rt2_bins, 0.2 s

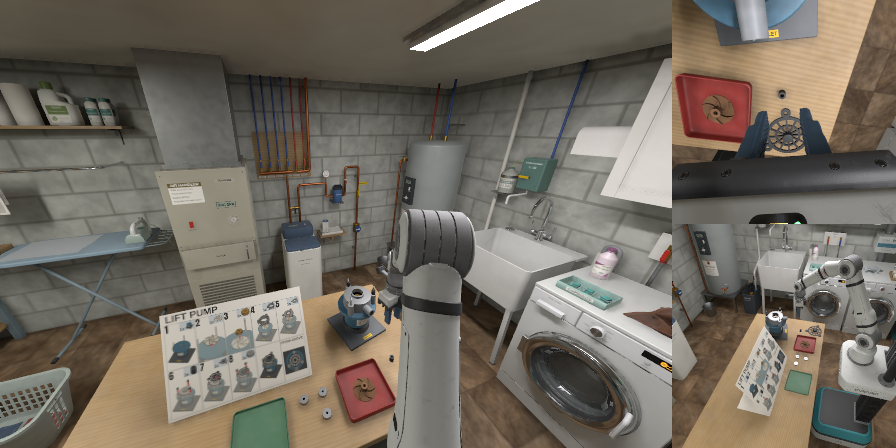R 507 -249 182, 1 0 -100, 24 -97 0, 34. Base. Camera 11 121 780, 87 -29 -39, -32 -95 0

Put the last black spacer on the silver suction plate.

0 116 128 87 128 128 128 177 128 128 128
